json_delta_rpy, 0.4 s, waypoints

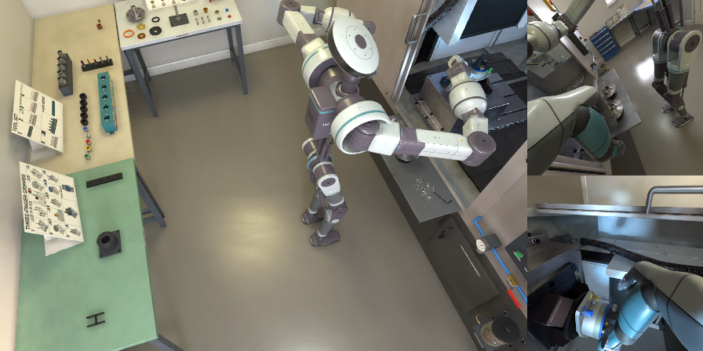R 783 150 352, 87 5 -49, -5 100 1, 71, tips 22 -3 154, 22 124 155, 8 54 93. L 369 419 201, 2 1 -100, -6 100 1, 19, tips 22 -31 153, 23 -85 155, 9 -55 93. Base. Camera -615 -1071 1805, 11 52 -84, 96 -28 -5

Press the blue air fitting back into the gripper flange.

{"right": {"position": {"x": 4.0, "y": -9.7, "z": -4.2}, "rotation": {"roll": -0.6, "pitch": 9.7, "yaw": -10.5}, "grip": 0.40, "thumb": {"thumb_x": -0.5, "thumb_y": 17.8, "thumb_z": -0.2}, "index": {"index_x": -0.5, "index_y": -17.3, "index_z": 0.3}, "middle": {"middle_x": 0.0, "middle_y": 0.0, "middle_z": -0.1}}, "left": {"position": {"x": 0.1, "y": 0.2, "z": 0.4}, "rotation": {"roll": -0.1, "pitch": 0.6, "yaw": 0.0}, "grip": 0.15, "thumb": {"thumb_x": 0.3, "thumb_y": -0.3, "thumb_z": -0.1}, "index": {"index_x": -0.1, "index_y": 0.3, "index_z": -0.1}, "middle": {"middle_x": -0.1, "middle_y": -0.1, "middle_z": 0.2}}, "base": {"forward": -0.7, "left": 0.0, "turn_left": 0.0}}
